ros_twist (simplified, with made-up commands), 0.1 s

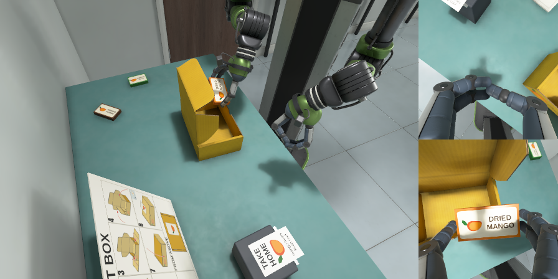R 327 -156 141, 18 -45 -87, -68 -69 22, 105, tips 0 -63 146, 12 60 147, -12 60 147. L 437 142 155, 34 0 -94, 0 -100 0, 0, tips 0 5 128, 12 -4 130, -12 -3 130. Base. Camera 920 191 714, -52 -34 -78, -57 82 2

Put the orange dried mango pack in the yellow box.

right_twist: {linear: {x: 0.109, y: 0.074, z: -0.110}, angular: {x: 0.39, y: -0.17, z: 0.22}}
right_gripper: {position: 0.091}
right_thumb: {thumb_x: 0.000, thumb_y: 0.000, thumb_z: 0.000}
right_index: {index_x: 0.000, index_y: 0.000, index_z: 0.000}
right_middle: {middle_x: 0.000, middle_y: 0.000, middle_z: 0.000}
left_twist: {linear: {x: 0.000, y: 0.000, z: 0.000}, angular: {x: 0.00, y: 0.00, z: 0.00}}
left_gripper: {position: 0.000}
left_thumb: {thumb_x: 0.000, thumb_y: 0.000, thumb_z: 0.000}
left_index: {index_x: 0.000, index_y: 0.000, index_z: 0.000}
left_middle: {middle_x: 0.000, middle_y: 0.000, middle_z: 0.000}
cmd_vel: {linear: {x: 0.000, y: 0.000}, angular: {z: 0.00}}
